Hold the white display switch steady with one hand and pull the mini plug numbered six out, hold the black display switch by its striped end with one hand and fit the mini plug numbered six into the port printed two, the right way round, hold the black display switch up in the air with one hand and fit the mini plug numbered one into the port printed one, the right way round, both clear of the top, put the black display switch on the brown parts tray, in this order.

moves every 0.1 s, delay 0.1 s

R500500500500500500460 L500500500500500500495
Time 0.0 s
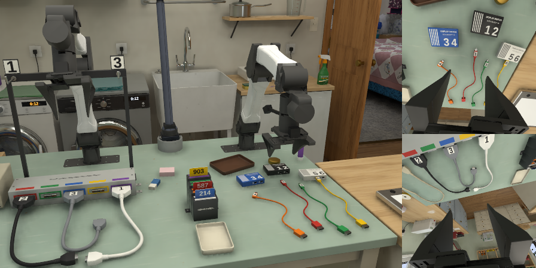C522 R414576474510586450598500520075 L559620509499600502598501521075

R502498498499502497460 L502501502500502500500
R506495496499504494460 L506501505500506499500
R510490495498506490471 L508503507500510498500
R511485495497506486500 L509503508500513498500
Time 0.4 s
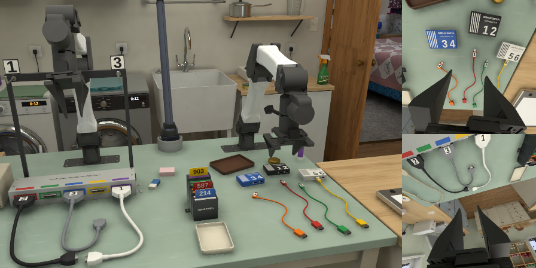C522 R415575474512585449598496517034 L560621510500600503599500516070

R513482496497507484500 L510503508500515498500
R515480495497507483500 L511502508500516498500
R519478496497507482500 L512502508500516497500
R522478498498508481500 L512503509500517497500
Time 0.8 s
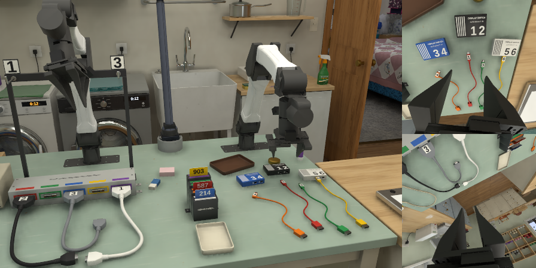C522 R421568473525579444597475509024 L564623513502600504600498495070

R525478498499509481500 L511503509501517498500
R526476498500510482500 L511503509501517498500
R529476500501509484500 L511503508501517498500
R531481503502508485500 L512503508501518497500
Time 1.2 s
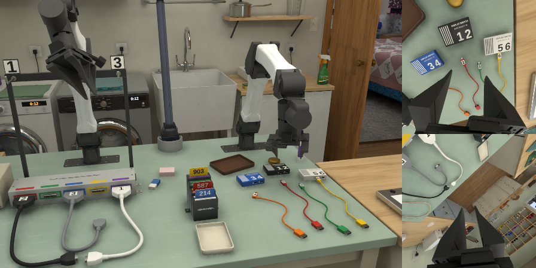C522 R430560472536572440588453496024 L567625516505600505596496473070

R531489508504506489500 L512503508501519497500
R532495513504505492500 L513504509502520497500
R532499515503503495500 L513504508502520498500
R531503515503502497500 L514504508502520498500
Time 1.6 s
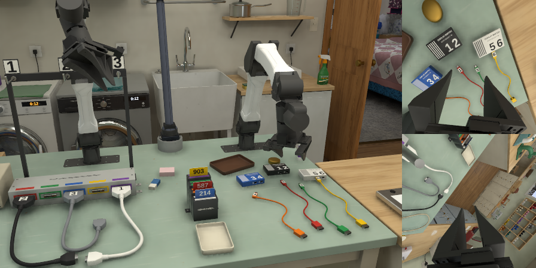C522 R442556476541569440580442487024 L572628519510599506585495448070

R531506513504501498500 L514504507502519497500
R533509511505501497500 L514504507502519497500
R534509510506501496500 L513505507502520497500
R531507509506502496500 L512504508502520498500
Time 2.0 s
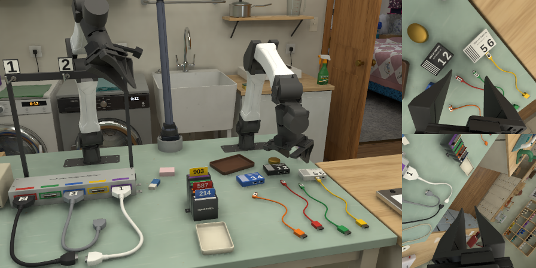C522 R455559481542572445578440482024 L576630521514599507568496427070

R527505510506502496500 L512504507502520497500
R523504512505502497500 L511503507502520497500
R519502515505503497500 L510503507502519497500
R515502518505503497500 L510503506502519497500
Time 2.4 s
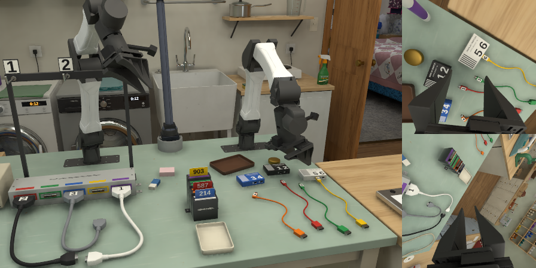C522 R465560486545573449574437475024 L580633524518598506546497411070

R515501521506503497500 L510503505502519497500
R517500524506503496500 L509504505502518498500
R519499526506503495500 L508506504502514498500
R520499527507504495500 L506508503502510498500
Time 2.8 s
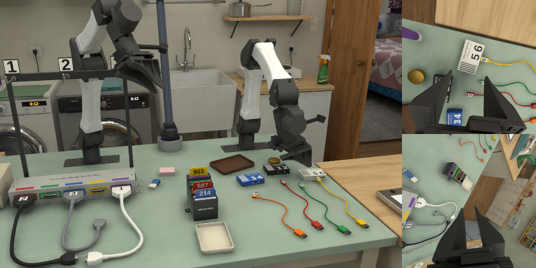C522 R472562494546576454570437467024 L583635526521598504522499403070

R519498523506503495500 L504512502501506498500
R515498519504503496500 L503516503502503499500
R509498513503502497500 L502515504
R504497506 L502509503
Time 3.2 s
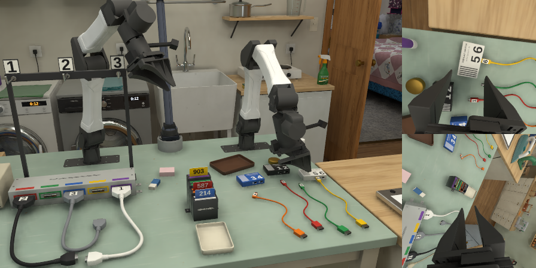C522 R479562502549577458565436459024 L584640526523597505515501401070

hold
hold
L502504503502500500500
hold
L501503502
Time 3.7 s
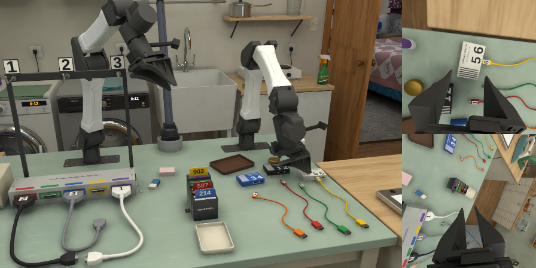C522 R479562502549577459565436458024 L585641526523597505515501401070

hold
L501502502501500500497
L501507502501500500497
L499513502500501501500
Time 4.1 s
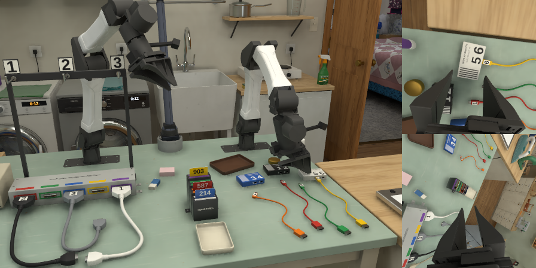C522 R479562502549577459565436458024 L585641526523597505515501401067

L499517503
L499517503
L500515502
L500512502
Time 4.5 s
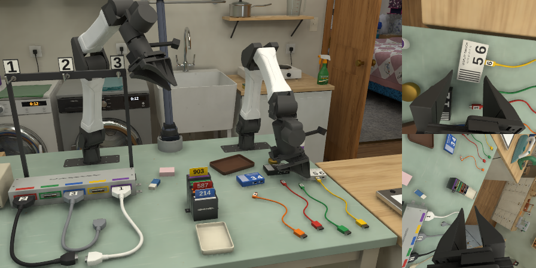C522 R479562502549577459565436458024 L584646526523597504514500401067

L499509501501500501500
hold
L500505502
L500504502500500501473
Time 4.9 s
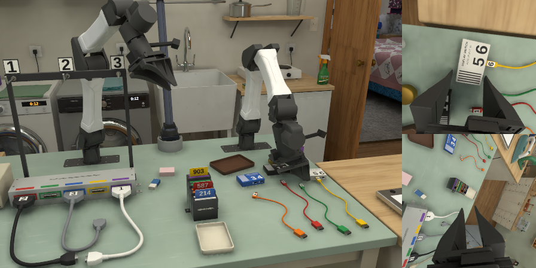C522 R479562502549577459565436458024 L584647526522597504514501401067

hold
hold
L499503502501500501500
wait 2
R501498502 L502484498499500500500
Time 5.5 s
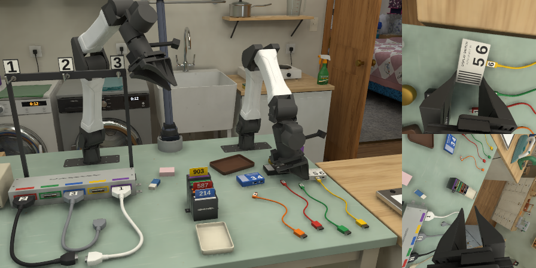C522 R479562502549577459565436458024 L584648526522597503514500401049

R501498503 L505466495498500499500
R501499506500501500500 L505452494496501498500
R502499510502501500500 L503447494495502496500
R503499512502501499500 L502442496494502495500
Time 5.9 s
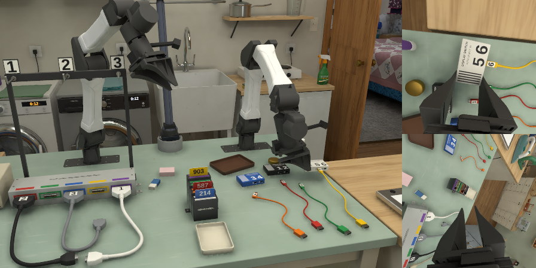C522 R480562503549577459564436457024 L585637526523597503514500401049

R504498512502502499500 L502439497492503493500
R504497511502502499500 L499439497488505490500
R504497511502501498500 L496440498485506488500
R503497509501501498500 L493443499484507487500
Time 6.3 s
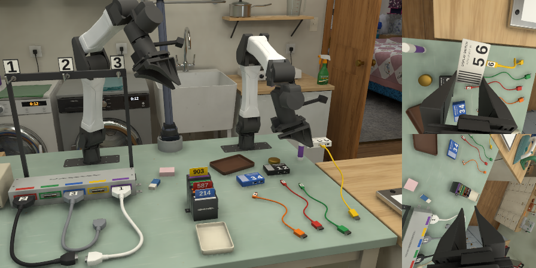C522 R482562507549578461563438454024 L584616525530595490509487401049

R503498509501501499500 L488445499484508487500
R504497510501501499500 L479453500486510488500
R503497511502502498500 L470462501489511489500
R504497511502502498500 L462472500492513490500
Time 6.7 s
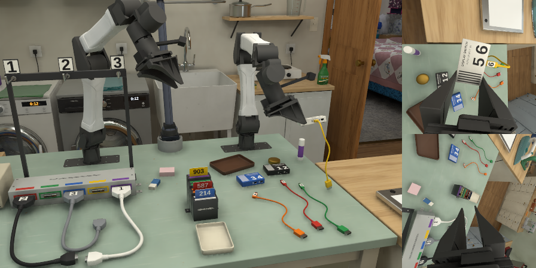C522 R484562511549578462562438452024 L577599525540586469493469405049

R505497511502502498500 L457480499494515491500
R505497511501501498500 L455486499494516492500
R505497511501501498500 L454487498492516492500
R505498510501502498500 L455488499491516492500
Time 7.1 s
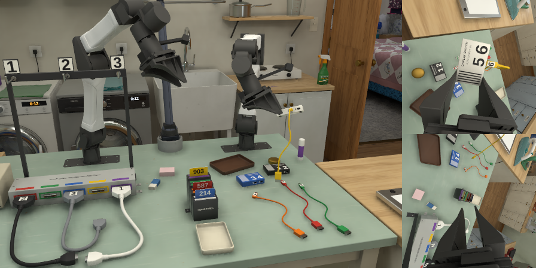C522 R486562514550578464560438449024 L559593523539580454470464412049

R505499511502502498500 L456488499491516492500
R505500511502502498500 L454490498492515492500
R505501511502502499500 L452493496492515491500
R508503509502502499500 L450494496492516491500
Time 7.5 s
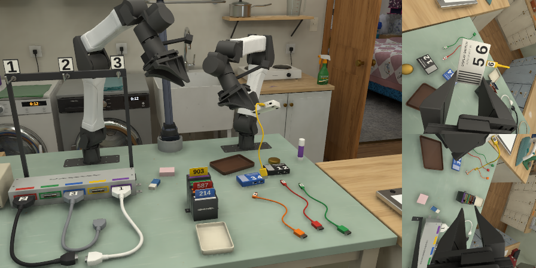C522 R488562518551579465558439446024 L540590523533572439447461425049

R510505506502501500500 L451492498492516492500
R512508504502501500500 L452488500491514494500
R513509502 L453486501490513495500
R512510500 L458484501490512496500
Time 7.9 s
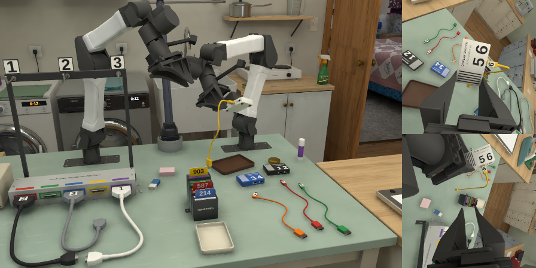C522 R492564521551579467556440443024 L520589523525564427428462442049

R512512498 L464485502491510496500
R513515498 L473488501493507497500
R514515499 L482491500494505498500
R510511499 L490491499
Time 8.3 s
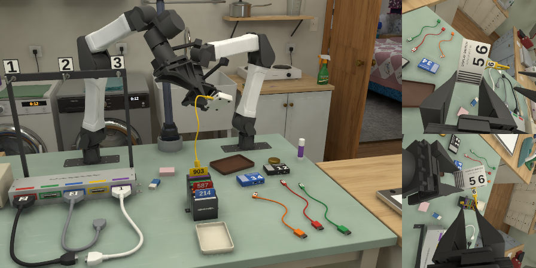C522 R496567521551579467556440443024 L507587524518558420419462455049

hold
hold
hold
hold
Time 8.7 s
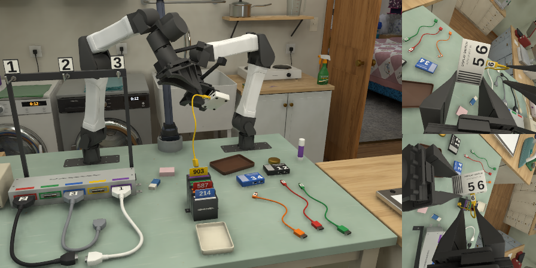C522 R497568521551579467556440443024 L506586524516557419419462456049

hold
hold
hold
hold
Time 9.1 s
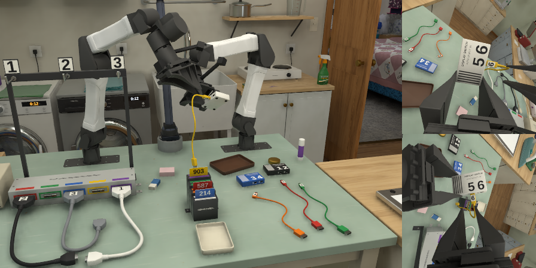C522 R497568521551579467556440443024 L506586524516557419419462456049

hold
hold
hold
hold
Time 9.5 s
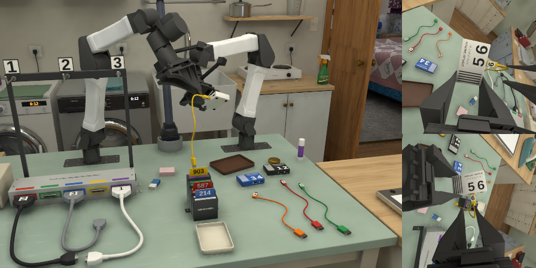C522 R497568521551579467556440443024 L506586524516557419419462456049

hold
hold
hold
hold
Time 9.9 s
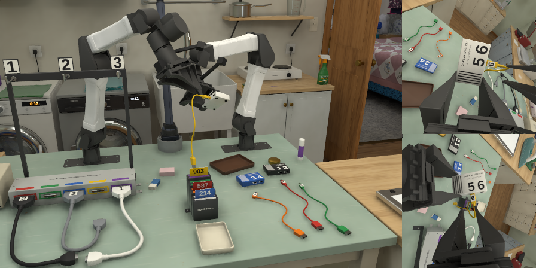C522 R497568521551579467556440443024 L506586524516557419419462456049

hold
hold
hold
hold
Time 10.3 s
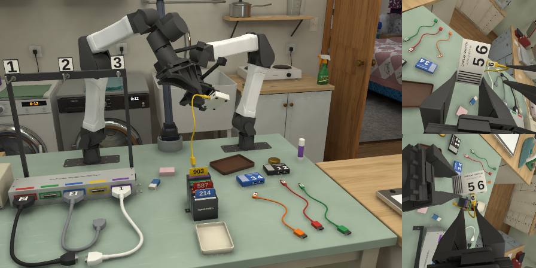C522 R497568521551579467556440443024 L506586524516557419419462456049

hold
hold
hold
R509502499498502497500
R514501499497502495500
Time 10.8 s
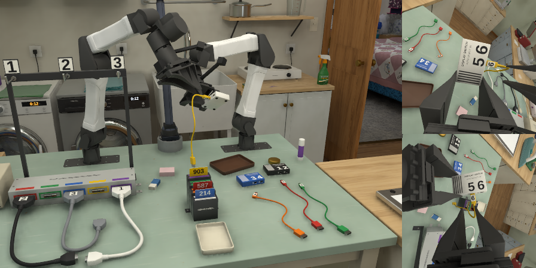C522 R497568521551579467556440443024 L506586524516557419419462456049

R515503498497502495500
R512504497497501495500
R510509494498501498500
R508512493499500500500
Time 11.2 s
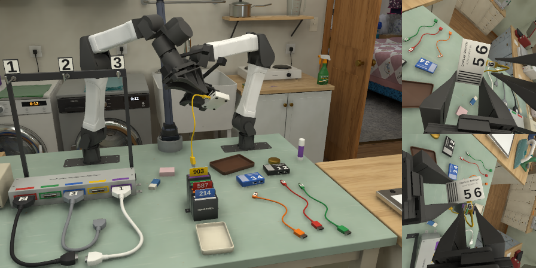C522 R503571520554576463552435444024 L506586524516557419419462456049

R505508495500500500500
R503506497
hold
hold
R502505498500500501476
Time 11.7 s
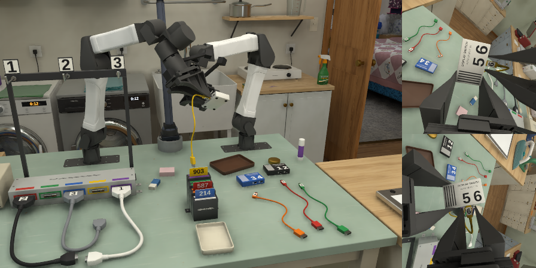C522 R504573518555575463552435444024 L506586524516557419419462456049

hold
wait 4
R494503490498503502500 L506497501498498498500
R487501482496507503500 L513500503500496496500
R480499476494509504500 L518503505501494495500
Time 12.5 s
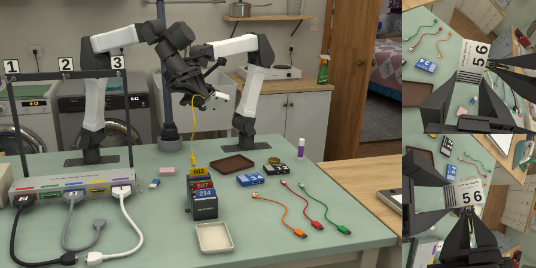C522 R504573518554575462552435445010 L506586524516557419419462456049

R473496469492513506500 L523505507502493493500
R466493463490516506500 L529506509503491492500
R460490457488518507500 L534508510504490491500
R459489457488518507500 L534507510
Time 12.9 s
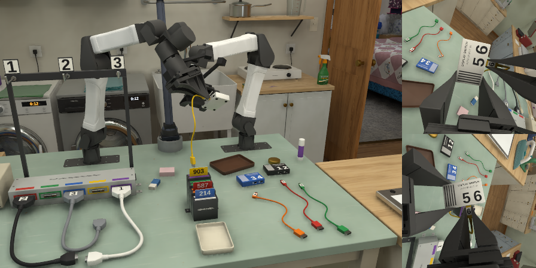C522 R504574517553575462552435444010 L507587525518557420419464455049

hold
R486492489495506502500
hold
hold
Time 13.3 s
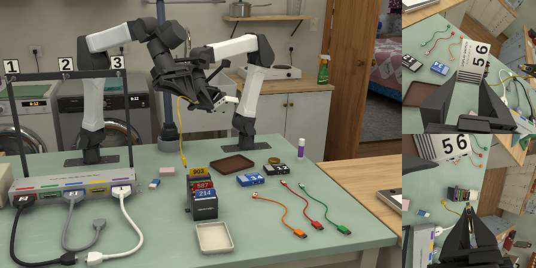C522 R494573507542575448548433443010 L514590527528560425420472448049

hold
hold
L505495500
hold
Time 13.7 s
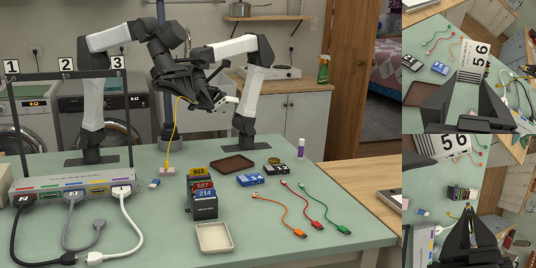C522 R494573507541575448548433443010 L514590527528560425420472447049

hold
hold
hold
hold
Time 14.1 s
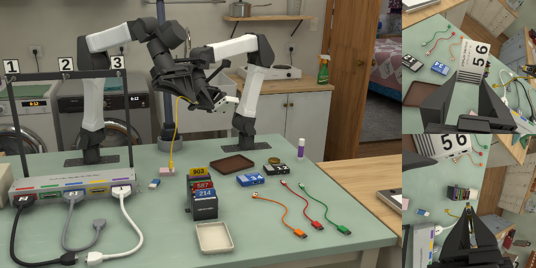C522 R494573507541575448548433443010 L514590527528560425420472447049

hold
hold
hold
hold
